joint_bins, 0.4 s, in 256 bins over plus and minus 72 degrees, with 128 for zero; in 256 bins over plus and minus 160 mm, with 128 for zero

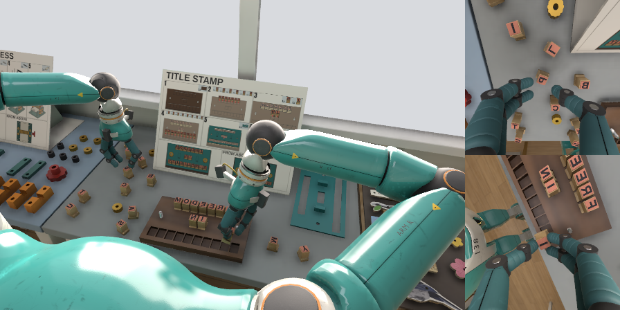R joints 110 69 -64 130 -69 81 -72, 349 -92 889, -17 21 -96, 91 -35 -24, 12, tips 0 -15 145, 12 15 147, -12 13 145. L joints 127 81 -98 103 -76 79 -47, 522 274 863, 0 1 -100, -7 -100 -1, 28, tips 0 23 145, 12 -22 147, -12 -22 147. Torso joints 356. Base. Camera -77 -196 1451, 76 19 -63, 25 -97 1

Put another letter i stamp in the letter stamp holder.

123 127 126 128 123 125 121 16 128 127 129 128 128 128 128 128 128 128 128 128 128 128 128 128 57 128 128 128 128 128 128 128 128 128 128 128 128 128
